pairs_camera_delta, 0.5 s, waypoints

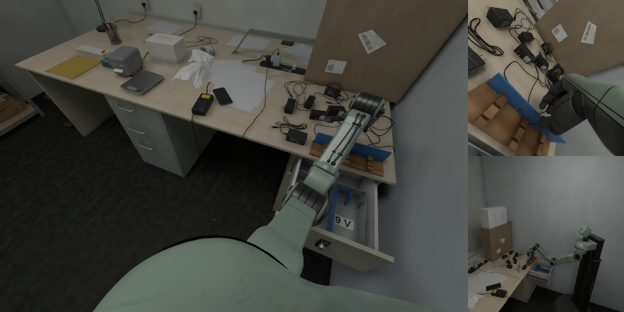R 490 -78 802, 31 69 65, 40 -72 57, 16, tips 19 39 149, 30 74 150, 8 74 150, -13 48 80. Base. Head -18 52. Camera 858, 0 -62 -79

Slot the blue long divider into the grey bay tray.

position x=+6 y=+20 z=+29 rotation rx=+0.2 ry=+0.0 rz=-0.3 grip=+1 thumb thumb_x=+0 thumb_y=+0 thumb_z=+0 index index_x=+0 index_y=+0 index_z=+0 middle middle_x=+0 middle_y=+0 middle_z=+0 ring ring_x=+0 ring_y=+0 ring_z=-1 | base forward=+0 left=+0 turn_left=+0.0
